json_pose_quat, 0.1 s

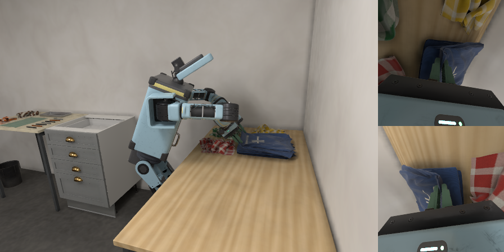R 478 -23 898, 63 -18 -75, -73 19 -66, 6. L 531 178 898, 64 -17 -75, 73 -20 66, 7. Base. Camera 280 -1461 1448, -8 95 -29, 100 7 -5
{"right": {"position": [0.478, -0.023, 0.898], "rotation": [0.211, -0.573, 0.741, -0.281], "gripper": 0.006}, "left": {"position": [0.531, 0.178, 0.898], "rotation": [0.277, 0.743, 0.570, 0.216], "gripper": 0.007}, "base": [0.000, 0.000, 0.000]}

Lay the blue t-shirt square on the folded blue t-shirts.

{"right": {"position": [0.476, -0.022, 0.895], "rotation": [0.207, -0.574, 0.742, -0.276], "gripper": 0.004}, "left": {"position": [0.528, 0.180, 0.895], "rotation": [0.274, 0.744, 0.572, 0.212], "gripper": 0.004}}
